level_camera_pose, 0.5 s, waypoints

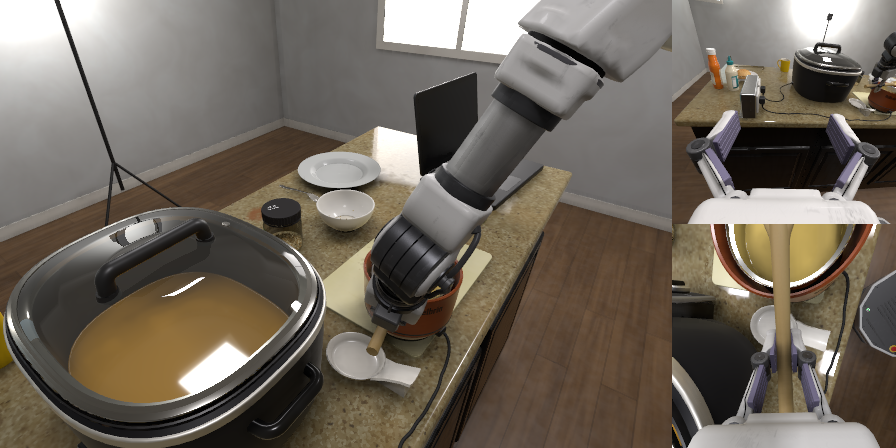R 75 442 414, -1 89 45, 89 21 -40, 13. L 94 314 -245, -73 7 68, 68 -7 73, 96. Camera 587, 0 55 83, 100 1 0
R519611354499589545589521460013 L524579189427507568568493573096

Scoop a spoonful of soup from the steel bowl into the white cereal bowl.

R519609353498591542589521459000
